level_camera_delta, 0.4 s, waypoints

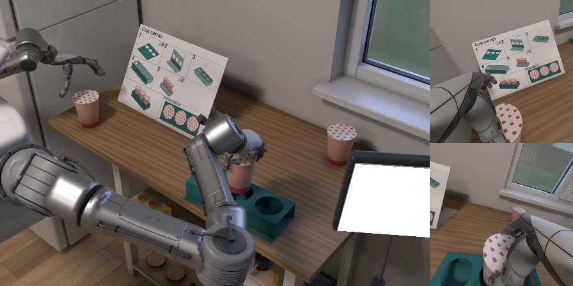R 60 930 1190, -17 94 30, 79 -5 61, 77, tips 11 5 134, 25 98 135, 6 99 135, -11 95 132. L -449 948 1612, 30 94 -18, -63 5 -78, 104, tips 6 32 119, 25 -134 120, 6 -134 121, -11 -135 116. Base. Camera 1108, 0 59 80, 100 0 0

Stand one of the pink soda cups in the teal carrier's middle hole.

R500534500500500500485t497522499i499490500m500492499r501495500 L500500500500500500500t500501499i500500500m500500500r500500500 B500500500
